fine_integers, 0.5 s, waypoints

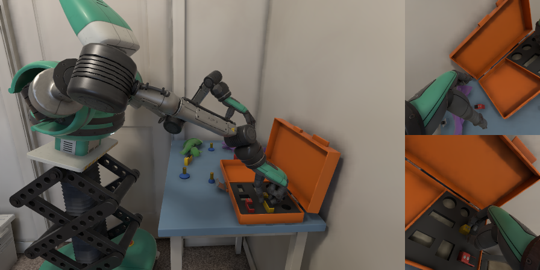R 664 -198 804, -3 3 -100, 99 12 -2, 12, tips 14 32 124, 25 58 125, 7 60 125, -10 43 56, -22 41 51. L 589 98 917, 0 0 -100, -100 0 0, 96, tips 15 12 123, 21 -106 124, 4 -106 125, -13 -107 122, -28 -104 102. Base. Camera 509 -767 1175, -6 95 -31, 100 8 3
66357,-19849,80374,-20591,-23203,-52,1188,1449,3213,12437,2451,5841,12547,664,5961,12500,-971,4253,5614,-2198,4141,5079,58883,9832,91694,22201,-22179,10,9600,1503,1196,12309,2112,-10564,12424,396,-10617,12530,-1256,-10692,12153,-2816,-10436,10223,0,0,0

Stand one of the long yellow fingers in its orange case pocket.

66361,-19835,80375,-20586,-23208,-52,2362,1438,2531,12452,2451,6689,12559,654,6711,12516,-982,4231,5628,-2152,4103,5097,58885,9832,91684,22200,-22179,9,9600,1502,1196,12309,2112,-10564,12425,396,-10617,12531,-1257,-10692,12153,-2816,-10435,10223,1,0,0
